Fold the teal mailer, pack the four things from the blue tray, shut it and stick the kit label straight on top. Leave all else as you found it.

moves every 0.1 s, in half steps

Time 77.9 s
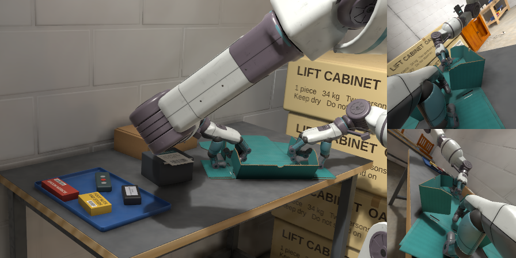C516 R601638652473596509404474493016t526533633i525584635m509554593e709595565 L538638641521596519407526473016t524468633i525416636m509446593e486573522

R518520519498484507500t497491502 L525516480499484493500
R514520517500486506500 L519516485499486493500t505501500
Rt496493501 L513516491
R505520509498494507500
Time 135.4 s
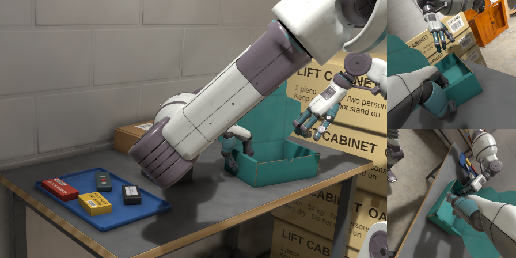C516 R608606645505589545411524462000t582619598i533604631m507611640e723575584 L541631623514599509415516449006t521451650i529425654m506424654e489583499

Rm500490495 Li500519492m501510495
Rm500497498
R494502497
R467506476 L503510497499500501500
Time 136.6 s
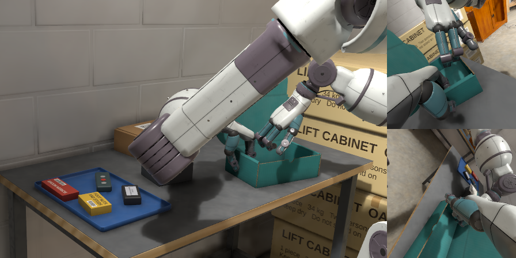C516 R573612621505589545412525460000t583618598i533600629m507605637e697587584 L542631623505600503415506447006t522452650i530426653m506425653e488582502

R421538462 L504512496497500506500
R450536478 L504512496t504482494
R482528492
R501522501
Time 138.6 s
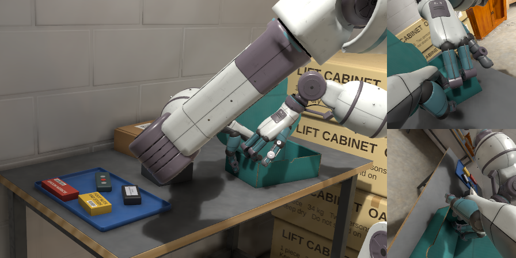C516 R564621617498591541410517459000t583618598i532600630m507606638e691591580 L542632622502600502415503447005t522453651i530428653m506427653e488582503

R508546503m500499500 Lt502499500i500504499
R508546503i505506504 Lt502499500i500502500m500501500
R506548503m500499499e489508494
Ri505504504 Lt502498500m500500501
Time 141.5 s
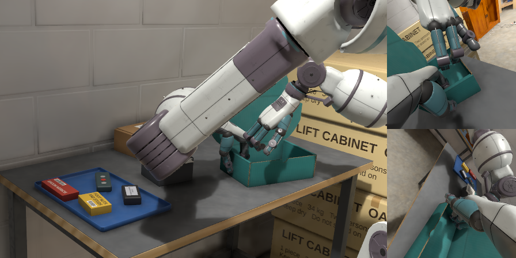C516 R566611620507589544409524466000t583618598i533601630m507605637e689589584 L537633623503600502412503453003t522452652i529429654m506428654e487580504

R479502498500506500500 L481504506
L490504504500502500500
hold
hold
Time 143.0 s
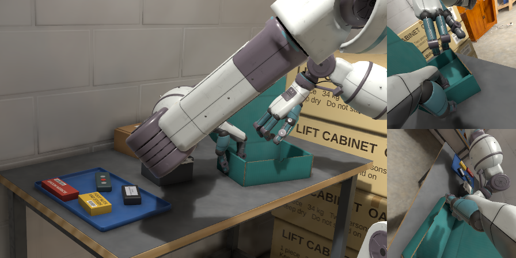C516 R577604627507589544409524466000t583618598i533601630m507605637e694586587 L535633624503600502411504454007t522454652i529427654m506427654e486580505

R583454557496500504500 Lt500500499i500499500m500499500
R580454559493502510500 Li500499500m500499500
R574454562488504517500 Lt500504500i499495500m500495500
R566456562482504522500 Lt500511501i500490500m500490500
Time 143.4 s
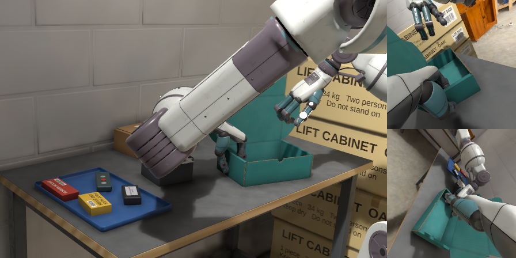C516 R592594639499592538407513466000t583618598i533601630m507605637e709579588 L535633624503600502411504454012t522457652i529424654m506424654e486580505

R552458558479504528500 Lt500517501i500485500m500489500
R538464552479506530500 L500500500t500513501i501490501
R528470545479506530500e516506485 Lt500507500i501496500m500496500
R523474542478504529500e508512485 Li501500500
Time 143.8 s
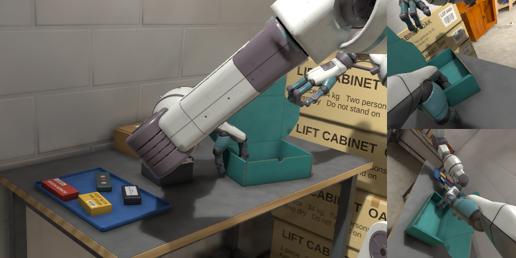C516 R599586649480595524406488469000t583618598i533601630m507605637e716577586 L535633624503600502411503454037t521471653i530413654m506414654e486580505

R517478539478504529500
R513480537479506530500
R512482536479506530500
R512482536478506529500
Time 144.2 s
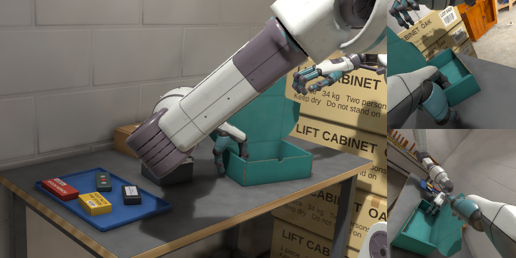C516 R601581656460591510410464476000t583618598i533601630m507605637e716580583 L535633624503600502411503454037t521471653i530413654m506414654e486580505

R509482536478508529500
R506486536478508529500
R506490536476508527500
R502490537476510527500
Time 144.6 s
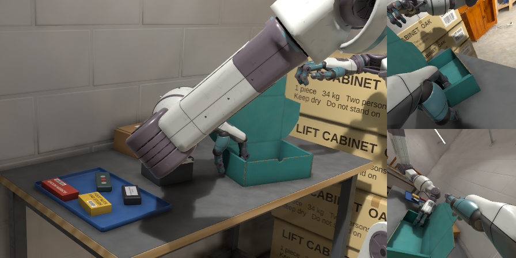C516 R602578663443582498419443489000t583618598i533601630m507605637e711583582 L535633624503600502411503454037t521471653i530413654m506414654e486580505

R496494537475512526500
R490498534474514522500
R486500529474516519500
R484502526471518516500
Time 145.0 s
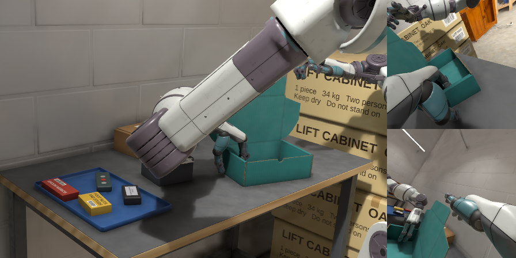C516 R600576669430571490429431509000t583618598i533601630m507605637e705587581 L535633624503600502411503454037t521471653i530413654m506414654e486580505

R482504519471520513500
R482504516470520512500
R483506514471520510500
R483508511473518509500
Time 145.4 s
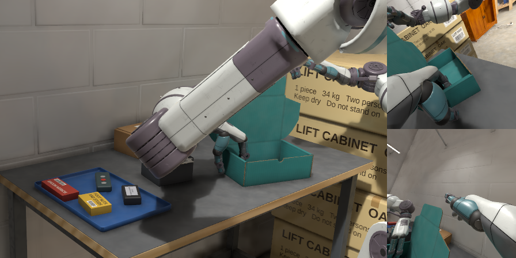C516 R596577672423562485437430533000t583618598i533601630m507605637e701591578 L535633624503600502411503454037t521471653i530413654m506414654e486580505

R490504507483512505500
hold
R500500500500502500500
hold
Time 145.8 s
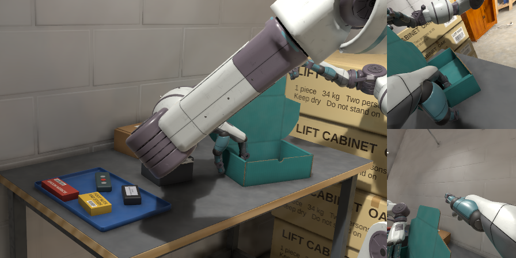C516 R595577673422560485439431539000t583618598i533601630m507605637e700592576 L535633624503600502411503454037t521471653i530413654m506414654e486580505

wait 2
L499498501
R499498499
L499498501
hold
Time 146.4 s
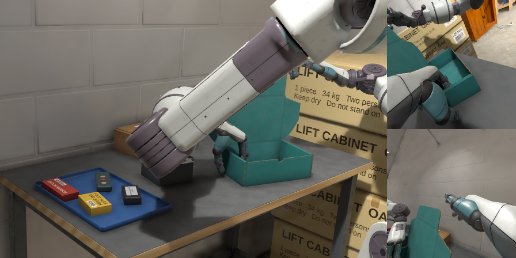C516 R595577673422560485439431539000t583618598i533601630m507605637e700592576 L535633624503600502411503454037t521471653i530413654m506414654e486580505

hold
Rt502499501i500500501
Rt513480513i499505511m500502503
Rt511443537i498515522m500505507
Rt482408551i497529519m499518514
Rt431390541i497522511m499518513
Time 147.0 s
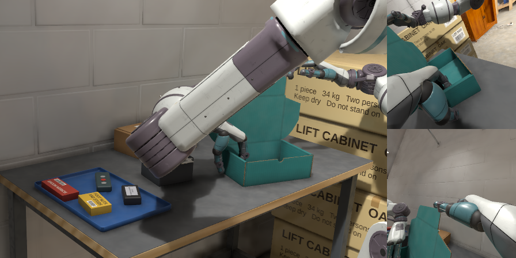C516 R595577673422560485439431539027t594568632i532618651m507613645e700592576 L535633624503600502411503454037t521471653i530413654m506414654e486580505

Rt435422521
Rt453462503m500507503
Rt483483496m500505501
Rt490492497m500504501
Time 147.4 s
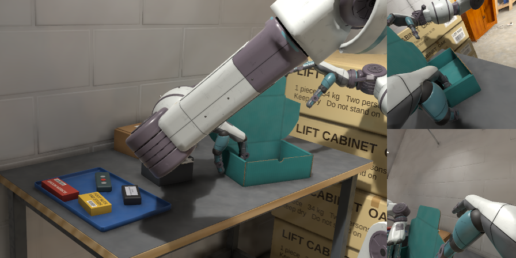C516 R595577673422560485439431539117t527492654i530630653m506628654e700592576 L535633624503600502411503454037t521471653i530413654m506414654e486580505

hold
hold
hold
hold
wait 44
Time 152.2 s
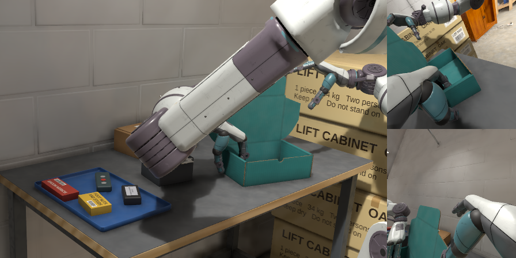C516 R595577673422560485439431539119t521486652i530630653m506630654e700592576 L535633624503600502411503454037t521471653i530413654m506414654e486580505

R499500499t500509502i500494501m500497500 L500456500
R496500496t500513502i500491501m500493500 L496412498t500503500i500497500m500497500
Rt500515501i500489500m500490500 L481392488500498500500t500506500i500494500m500493500
Rt500513500i500490500m500489500 L461410470499496501500t500509500i500491500m500490500
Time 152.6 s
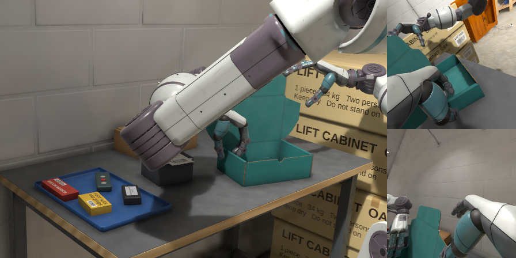C516 R594577672422560485439431539104t521498653i530620655m506624654e700592576 L534619623503600502411503454042t521473653i530410654m506411654e482575505

Rt500510500i500490500m500489500 L438436454497494503500t500511500i500490500m500489500
Rt500510500i500489500m500489500 L421460445497494503500t500512500i500489500m500489500
Ri500489500m500489500 L411486440496494501500t500510500i500491500m500491500
Rt500506500i500495500m500489500 L406496443497492500500
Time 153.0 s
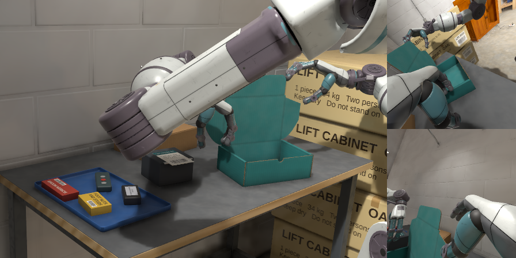C516 R594577672422560485439431539078t522510653i529607654m506610654e700592576 L519609613501600501413501450068t521486653i530398654m505397654e473567494

Rt500504500i500495500m500495500 L403500449499492501500
R500500500m500495500 L400502451499494501500
Rt500505500i500494500m500499500 L398504455499494501500
Rt500499500i500499500 L397504457499494501500
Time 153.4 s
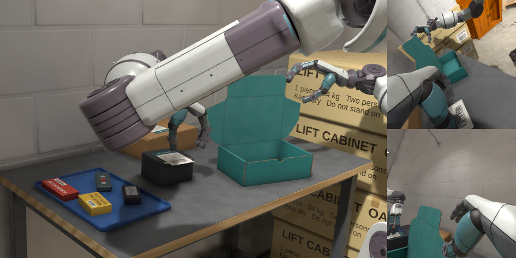C516 R594577672422560485439431539067t522515653i529602654m506603654e700592576 L499609603500600501416500446073t521489653i530396654m505395654e466558480

Rt500502500i500498500m500499500 L397504460499494501500
Rt500499500i500501500 L397504462500494500500
L397506462500494500500
Rt500499500 L397506462499494501500
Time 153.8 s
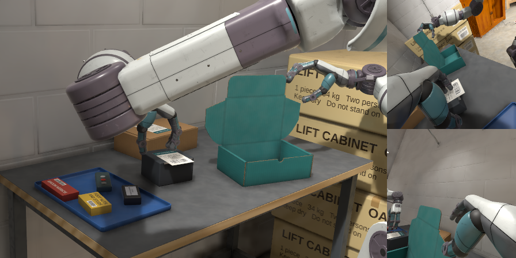C516 R594577672422560485439431539066t522515653i529601654m506602654e700592576 L477610595500600501418501442073t521489653i530396654m505395654e462550472

L397506462499494501500
L397504462499494501500
L397504462499494501500
L397504462499494501500
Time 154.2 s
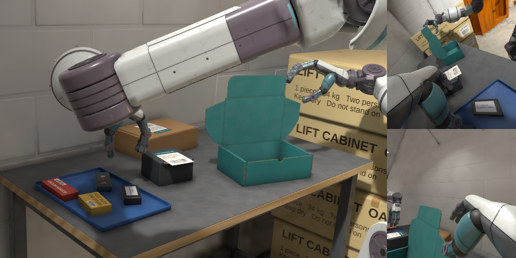C516 R594577672422560485439431539067t522515653i529601654m506602654e700592576 L456611587500600500421500439073t521489653i530396654m505395654e460545467

L397506462
L397504462499496501500e493482498
L397506462499494501500e493484504
L397504462499494501500e494488508
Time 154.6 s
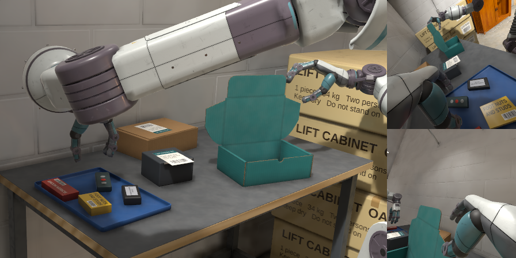C516 R594577672422560485439431539067t522515653i529601654m506602654e700592576 L434612579500600500423500436073t521489653i530396654m505395654e459542467

L397506462500494500500e497496517
L405506466499494501500
L438504478
hold
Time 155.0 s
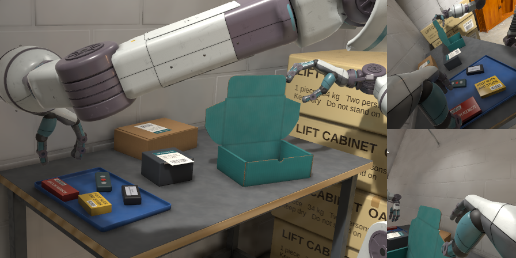C516 R594577672422560485439431539067t522515653i529601654m506602654e700592576 L416612572501600501426501433073t521489653i530396654m505395654e459542470

hold
L501498501
hold
hold
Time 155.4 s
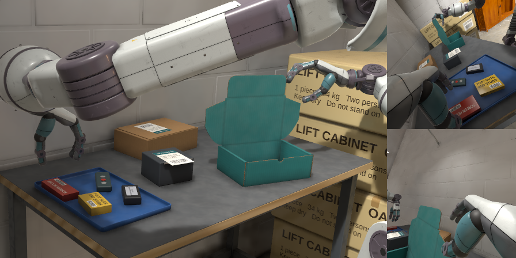C516 R594577672422560485439431539067t522515653i529601654m506602654e700592576 L416612572500600500426500433073t521489653i530396654m505395654e459542471

L503540506496500507500t500496500i500504500m500503500
L505576509490498512500t500493500i500503500m500501500
L507592507491498511500t501483500i500509500m500504500
L503576506t500497500i500502500m500502500
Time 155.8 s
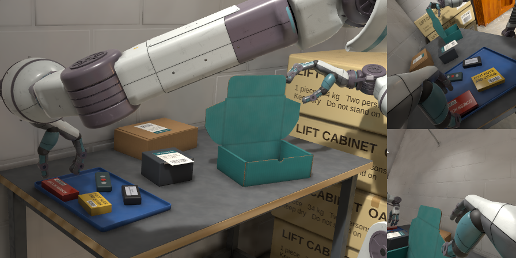C516 R594577672422560485439431539067t522515653i529601654m506602654e700592575 L416625573494600495426492433063t522482653i530400654m505397654e460547474

L500556500499500501500t500500501i500501500m500501500
L501540499t499506500i500499500m500503500
L500526500t500503500
L503522500
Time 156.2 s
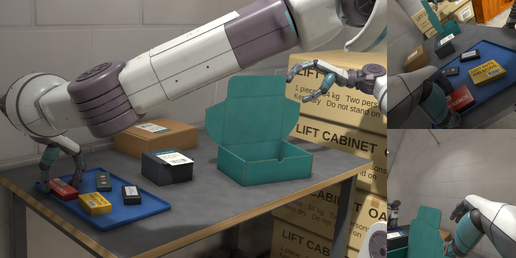C516 R594577672422560485439431539067t522515653i529601654m506602654e700592576 L416634573494600494426492433062t521483653i530401654m506400654e463551477

L500514500
L500514497
hold
hold
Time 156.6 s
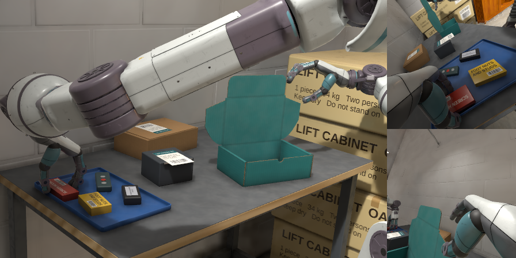C516 R594577672421560485440431539067t522515653i529601654m506602654e700592575 L416634573494600494427491433062t521484653i530402654m506401654e463551477

L499506499t500498501
L499498499i500501500m500501500
L500496500t500495500i500505500m500505500
hold
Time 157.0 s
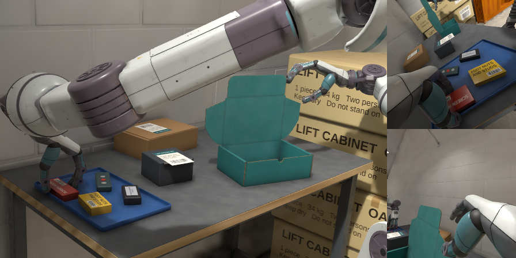C516 R594577672422560485439431539067t522515653i529601654m506602654e700592576 L416633573494600494427491433059t521482654i530403654m506402654e462551477

Lt500495499i500505500m500505500
Lt500495500i500504500m500505500
L500500500i500504500
Lt500496500i500504500m500504500
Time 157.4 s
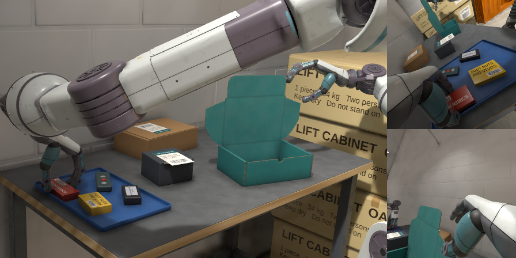C516 R594577672422560485439431539067t522515653i529601654m506602654e700592576 L416633573494600494426491433049t521479653i530409654m506409654e462551477

Lt500495500i500504500m500504500
Lt500499500i500499500m500499500
Lt500495500i500501500m500501500
Lt501490498i500504499m500502499
Lt501488498i500507499m500504499
L500500500
L500494500t501488499i500508499m500505499
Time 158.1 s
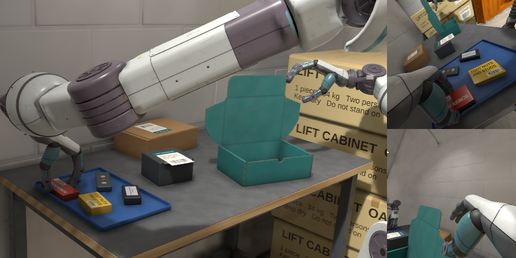C516 R594577672422560485439431539067t522515653i529601654m506602654e700592576 L416633573494600494426491433045t521476653i530410654m506410654e462551476

L500482500
L500456500
L500438500e484464480
L500450500
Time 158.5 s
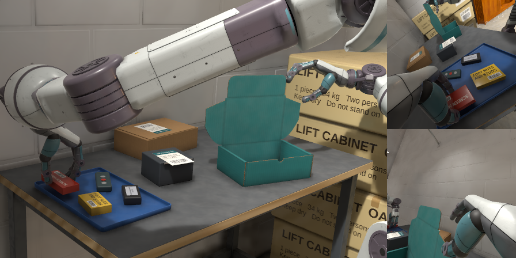C516 R594577672422560485439431539067t522515653i529601654m506602654e700592576 L416625573494600494426491433045t522476654i530411655m505410654e461547474

hold
hold
hold
hold
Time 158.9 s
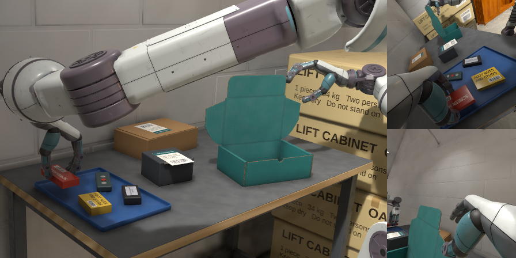C516 R594577672422560485439431539067t522515653i529601654m506602654e700592576 L416623573494600494426492433045t522476654i530411655m505410654e460545473

hold
L511456503
L525418509500502500500
L554416520503504500500
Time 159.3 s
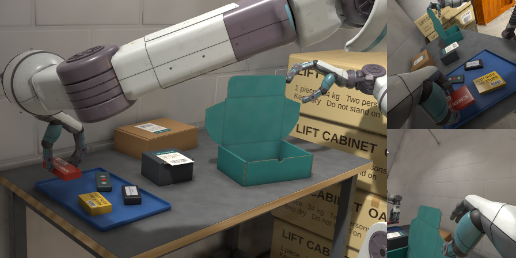C516 R594577672422560485439431539067t522515653i529601654m506602654e700592576 L418615574494600494426492433045t522476654i530411655m505410654e458542471

L587454528501504499500
L606482535502506496500
L608488539502506496500
L609496541502506496500e504508499
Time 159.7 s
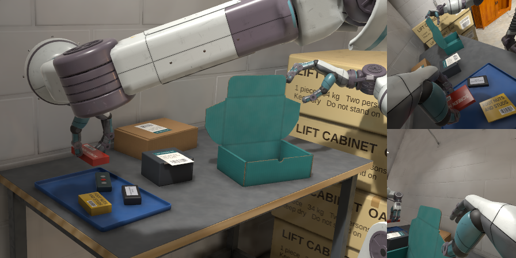C516 R594577672422560485439431539067t522515653i529601654m506602654e700592576 L438609581494600496424493436045t522476654i530411655m505410654e458540467

L610498539502506496500
L610498539503506497500
L610498539503506497500
L610498539503506497500t500488498
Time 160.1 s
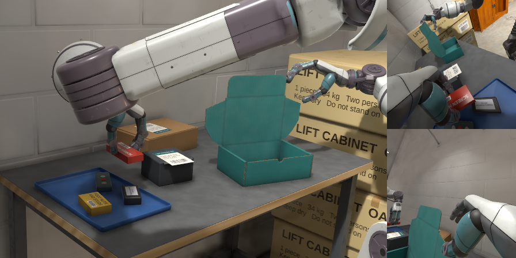C516 R594577672422560485439431539067t522515653i529601654m506602654e700592576 L461609589495600497421494439045t522476654i530411655m505410654e460544469

L608498539503506494500
L609500538503506494500
L608500539502506496500
L610498539503506497500
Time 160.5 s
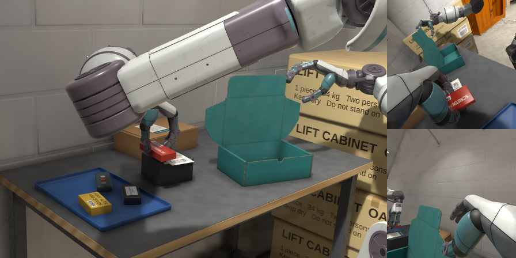C516 R594577672422560485439431539067t522515653i529601654m506602654e700592576 L483609597498600498418497442045t521476654i530411655m505410654e463552475

L609496541503506497500
L609498541503506497500
L608500542502506496500
L607500545501506499500
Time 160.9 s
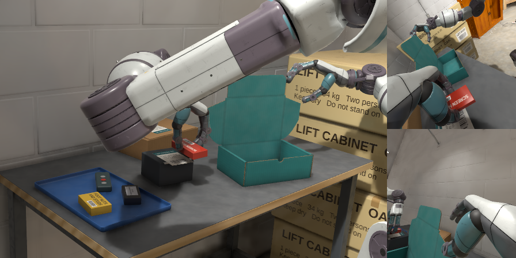C516 R594577672422560485439431539067t522515653i529601654m506602654e700592576 L503609604499600499416499446045t521476654i530411655m505410654e468560484

L607498548501506499500
L606498552501506499500
L604498553501506499500
L603500554501506499500
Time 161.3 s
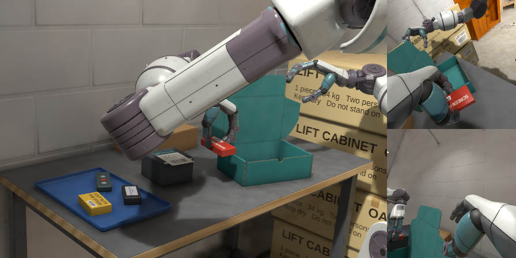C516 R594577672422560485439431539067t522515653i529601654m506602654e700592576 L527609616499600500414499450045t521476654i530411655m505410654e475569499

L601498556501504499500
L601500556500504500500
L601500556500504500500
L601502556501506499500
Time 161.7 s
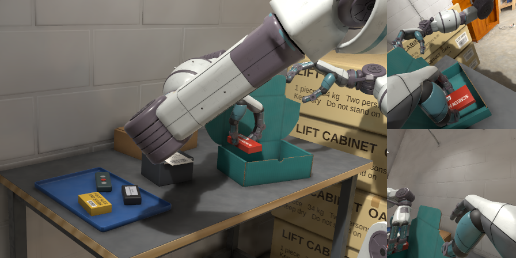C516 R594577672422560485439431539067t522515653i529601654m506602654e700592576 L548609627499600499412499452045t521476654i530411655m505410654e486576515

L601506556501506499500
L597520551
L588538547501504501500
L561568533
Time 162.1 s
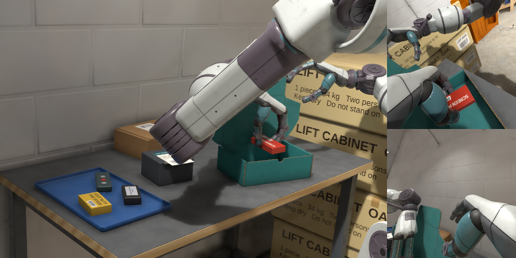C516 R594577672422560485439431539067t522515653i529601654m506602654e700592576 L568614638499600499410499456045t521476654i530411655m505410654e499580530

L533590518501502499500
L508588503
L500564497
L496540498
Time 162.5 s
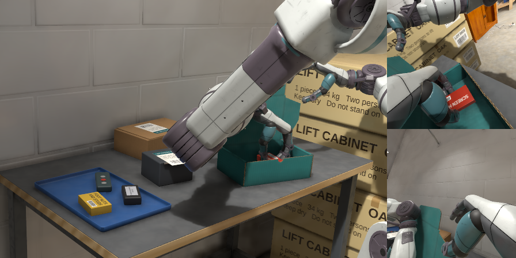C516 R594577672422560485439431539067t522515653i529601654m506602654e700592576 L572630641500600499410500456045t521476654i530411655m505410654e505585530

L499530499t500491498i500506499m501503499
L500518500t500497500i500502500m500501500
Lt500501500i500499500m500499500
hold
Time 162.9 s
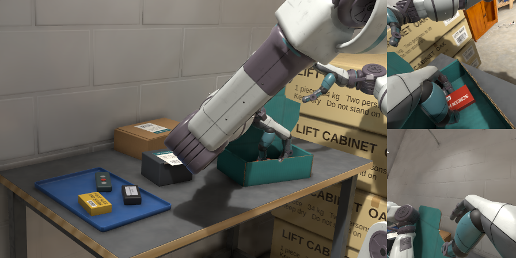C516 R594577672422560485439431539067t522515653i529601654m506602654e700592576 L572633641500600500410500456046t521477653i530410655m506410655e506586529

L499502499t500501500i500499500m500499500
Li500499500m500499500
Lt500503500i500497500m500497500
Lt500505500i500493500m500494500
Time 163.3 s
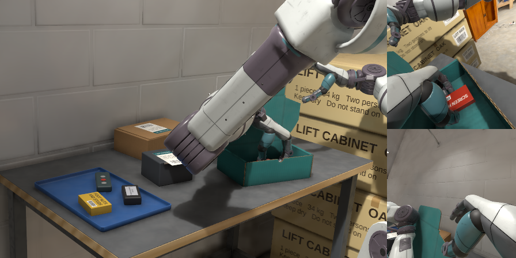C516 R594577672422560485439431539067t522515653i529601654m506602654e700592576 L572634641500600500410500456050t521478653i530408655m506407655e505586529

Lt500503500i500495500
Lm500497500
hold
hold
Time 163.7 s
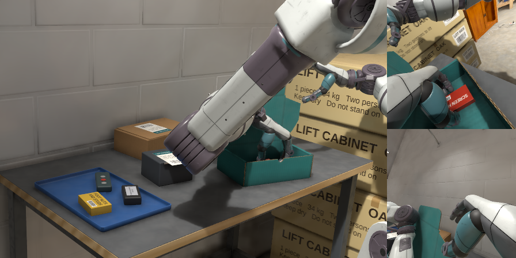C516 R594577672422560485439431539067t522515653i529601654m506602654e700592576 L572634640500600500410500456058t521482653i530403655m506403655e505586529

L500454500
L496410498t501501500i500499500m500499500
L478390491t500504500i500495500m500496500
L457410474t500508500i500492500m500492500
